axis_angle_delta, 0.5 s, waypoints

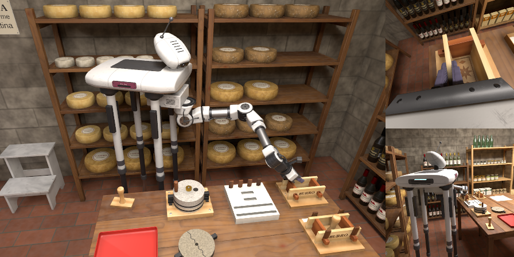R 919 -207 77, 73 28 -63, 35 -94 0, 11. Base. Camera 579 -1317 951, -19 85 -50, 97 22 1

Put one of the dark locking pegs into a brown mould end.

position: 0.0 0.0 1.8; rotation: -0.29 -0.80 -0.52 0.1; gripper: 2.3
base: 0.0 0.0 0.0
